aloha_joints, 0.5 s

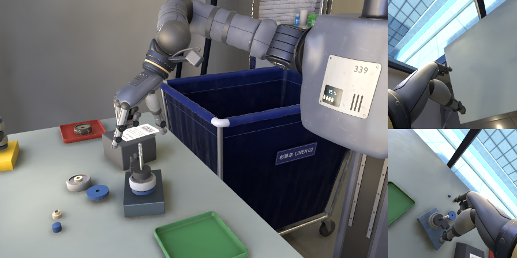R joints 116 53 -110 119 70 -66 67, 526 -190 173, 0 -1 -100, 100 9 0, 71, tips 15 -12 123, 15 103 125, 6 44 74, -10 40 66, -21 39 59. L joints 41 64 -6 122 67 -103 31, 466 363 229, 0 0 -100, -100 0 0, 96, tips 15 12 123, 21 -106 124, 4 -106 125, -13 -107 122, -28 -104 102. Torso joints 632. Base. Camera 764 430 465, -48 -79 -39, -85 52 -1
[0.720, 1.112, -0.100, 2.123, 1.166, -1.791, 0.547, 1.00, 0.015, 0.012, 0.123, 0.021, -0.106, 0.124, 0.004, -0.106, 0.125, -0.013, -0.107, 0.122, -0.028, -0.104, 0.102, 2.022, 0.931, -1.925, 2.085, 1.215, -1.149, 1.163, 0.73, 0.015, -0.012, 0.123, 0.015, 0.103, 0.125, 0.006, 0.044, 0.074, -0.010, 0.040, 0.066, -0.021, 0.039, 0.059, 0.632, 0.000, 0.000, 0.000]

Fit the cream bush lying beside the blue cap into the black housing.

[0.722, 1.110, -0.103, 2.121, 1.164, -1.791, 0.547, 1.00, 0.015, 0.012, 0.123, 0.021, -0.106, 0.124, 0.004, -0.106, 0.125, -0.013, -0.107, 0.122, -0.028, -0.104, 0.102, 1.988, 0.882, -1.900, 1.878, 1.275, -1.112, 1.024, 0.47, 0.015, 0.006, 0.121, 0.015, 0.088, 0.122, 0.006, 0.044, 0.074, -0.010, 0.040, 0.066, -0.021, 0.039, 0.059, 0.632, 0.000, 0.000, 0.000]
